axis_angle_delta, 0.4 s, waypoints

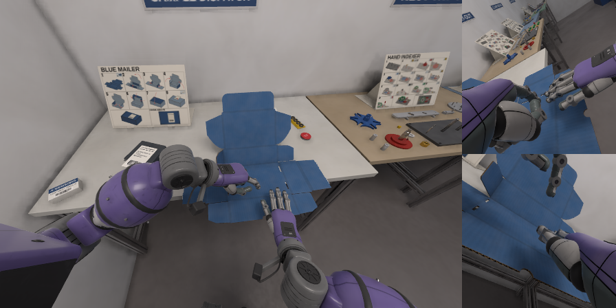R 337 -83 854, 34 3 -94, 94 9 34, 29, tips 55 104 74, 27 143 97, 4 153 102, -18 144 97. L 363 43 960, 8 -11 -99, -60 78 -14, 0, tips 33 -78 95, 29 -110 121, 5 -40 64, -10 -37 58. Base. Head 12 47. Camera 131 14 1381, 67 14 -73, 21 -98 0

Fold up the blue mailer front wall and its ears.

right position: 0.1 0.2 0.0; rotation: -0.74 0.66 0.08 0.1; gripper: 2.9; thumb: 0.1 -0.1 0.0; index: 0.0 0.0 0.0; middle: 0.0 0.0 0.0; ring: 0.0 0.0 0.0
left position: 0.1 0.2 -0.1; rotation: -0.70 0.71 0.06 0.1; thumb: 0.0 0.0 0.0; index: -0.1 -0.1 0.0; middle: 0.0 0.0 0.0; ring: 0.0 0.0 0.0
base: -2.3 -3.2 1.2
